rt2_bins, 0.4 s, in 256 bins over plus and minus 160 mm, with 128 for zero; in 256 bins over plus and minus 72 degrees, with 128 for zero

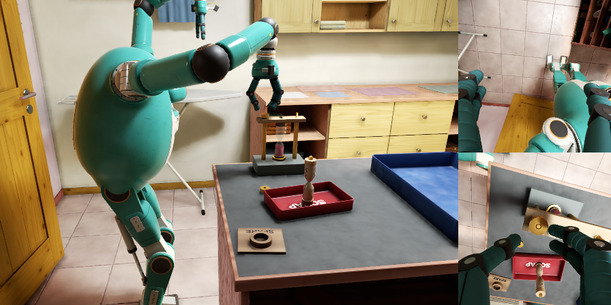R 431 -270 1098, 0 0 -100, 97 24 0, 36, tips 0 -27 145, 12 26 146, -12 27 147. L 289 331 1297, 0 0 -100, 0 -100 0, 126, tips 0 75 145, 12 -74 147, -12 -74 147. Base. Camera 127 -1403 1355, 15 93 -34, 99 -16 -1

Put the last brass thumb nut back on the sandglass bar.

0 116 70 117 128 128 130 175 128 128 128 128 128 128 128 127 128 128 128 128 128 128 128 0 128 128 128 128 128 128 128 128 128 128 128 128
